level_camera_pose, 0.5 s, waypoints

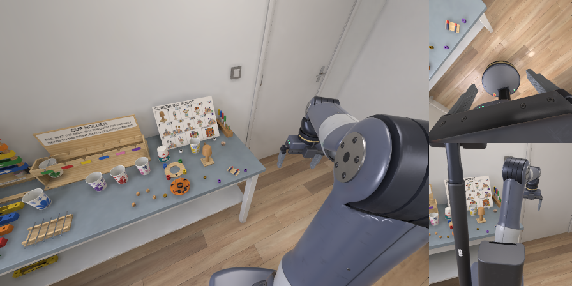R 302 448 408, 0 100 0, 100 0 -5, 110. Base. Camera 1528, 0 65 76, 100 0 0
R575612352500600500600500495110 B500500500

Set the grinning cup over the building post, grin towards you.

B643446615
